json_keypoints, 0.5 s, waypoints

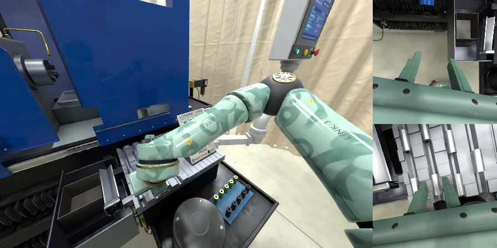R 507 -34 192, 46 10 -88, 21 -98 0, 28. L 410 338 378, 50 0 -87, 0 -100 0, 50. Base. Head -23 29. Camera 232 -35 543, 81 -34 -48, -39 -92 0
{"right": {"points": [451.7, -46.1, 297.6, 502.0, -10.9, 191.7, 512.0, -57.6, 191.7]}, "left": {"points": [350.3, 337.4, 482.2, 410.3, 302.9, 378.1, 410.2, 372.9, 378.4]}, "base": [0.0, 0.0, 0.000], "head": [-0.399, 0.499]}

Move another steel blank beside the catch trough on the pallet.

{"right": {"points": [446.1, -5.7, 307.7, 496.6, 29.5, 202.0, 506.6, -17.3, 202.0]}, "left": {"points": [350.0, 337.3, 482.3, 410.1, 302.9, 378.2, 410.0, 372.8, 378.6]}, "base": [0.0, 0.1, 0.000]}
